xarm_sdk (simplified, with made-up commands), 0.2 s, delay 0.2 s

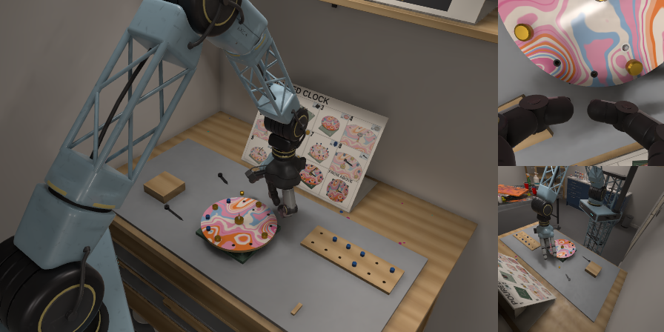R 622 311 944, 0 0 -100, 3 100 0, 13, tips 0 -20 158, 30 125 157, 0 17 160, -30 124 157. Camera 164 -516 1778, 32 74 -59, 92 -39 2
arm.set_servo_cartesian([622.4, 311.3, 943.6, 180.0, -0.2, 178.1])
arm.set_gripper_position(72)
arm.move_thumb(0.0, -19.7, 158.0)
arm.move_index(30.3, 124.7, 156.7)
arm.move_middle(0.0, 16.5, 159.9)
arm.move_ring(-30.3, 124.0, 157.1)

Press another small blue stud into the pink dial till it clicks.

arm.set_servo_cartesian([697.1, 237.1, 942.4, 180.1, 0.0, 178.0])
arm.set_gripper_position(73)
arm.move_thumb(0.0, -20.0, 158.1)
arm.move_index(30.3, 124.8, 156.6)
arm.move_middle(0.0, 16.7, 159.8)
arm.move_ring(-30.3, 123.8, 157.0)
